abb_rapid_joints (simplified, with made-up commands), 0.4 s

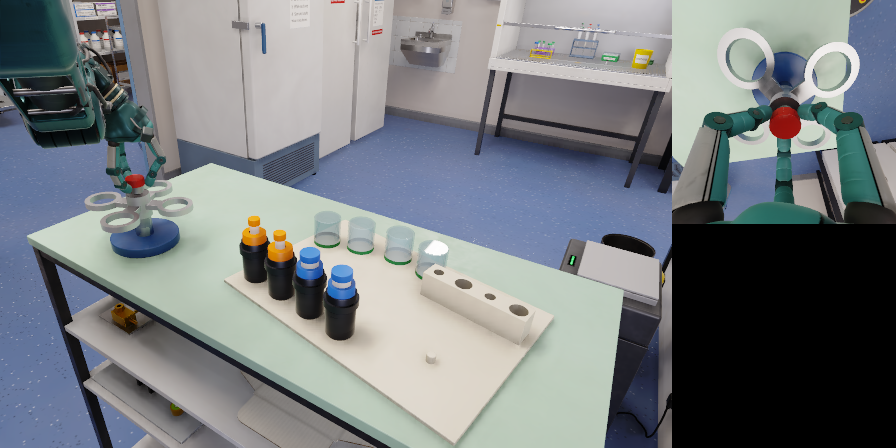R joints -52 47 54 -41 -104 -91, 458 377 143, 0 1 -100, -69 72 1, 34, tips 0 -25 152, 23 14 152, -21 12 153. Torso joints 829. Base. Camera -122 -372 528, 78 39 -48, 46 -89 3
MoveAbsJ [-52.3,47.1,54.4,-40.7,-104.1,-90.7], v10, fine, tool0;
g_MoveTo 34.2;
Set_thumb [0.0,-24.7,152.1];
Set_index [23.5,13.6,152.4];
Set_middle [-21.1,12.2,152.6];
Set_torso [828.7];
Set_base [0.0,0.0,0.0];

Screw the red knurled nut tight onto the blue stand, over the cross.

MoveAbsJ [-50.3,35.5,77.1,-27.4,-83.4,-138.3], v300, fine, tool0;
g_MoveTo 40.7;
Set_thumb [0.0,-28.0,151.7];
Set_index [25.8,14.7,152.2];
Set_middle [-24.1,14.2,152.6];
